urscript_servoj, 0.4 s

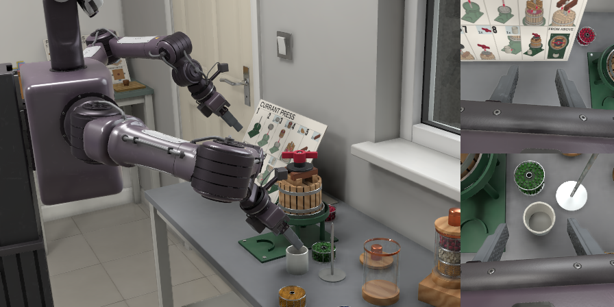R joints 84 60 -105 124 -47 -41 -50, 488 -170 96, 58 10 -81, 17 -99 0, 79. L joints 114 65 -102 128 -74 -20 -29, 514 241 265, 62 1 -79, 3 -100 0, 50. Torso joints 689. Base. Camera -62 -1411 769, 30 90 -32, 94 -34 -5
servoj([1.4651, 1.0413, -1.8293, 2.1713, -0.8235, -0.7134, -0.8643]) # right
rq_move(72) # right
servoj([1.9953, 1.1431, -1.7781, 2.2259, -1.2955, -0.3431, -0.5004]) # left
rq_move(140) # left
set_torso([0.689])
set_base([0.000, 0.000, 0.0000])

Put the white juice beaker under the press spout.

servoj([1.4541, 1.0298, -1.8332, 2.1527, -0.8055, -0.7167, -0.8761]) # right
set_base([0.000, 0.000, 0.0003])
